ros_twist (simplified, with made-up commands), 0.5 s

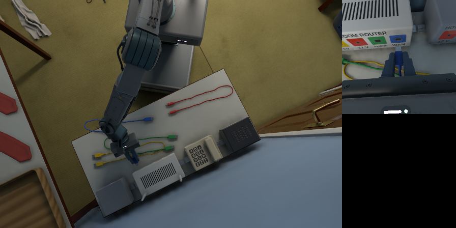R 731 8 897, 61 42 -67, 57 -82 1, 15. Camera 629 157 1938, -12 -2 -99, -16 99 0

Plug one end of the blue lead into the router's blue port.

twist: {linear: {x: 0.009, y: 0.005, z: 0.001}, angular: {x: 0.01, y: 0.01, z: -0.01}}
gripper: {position: 0.000}
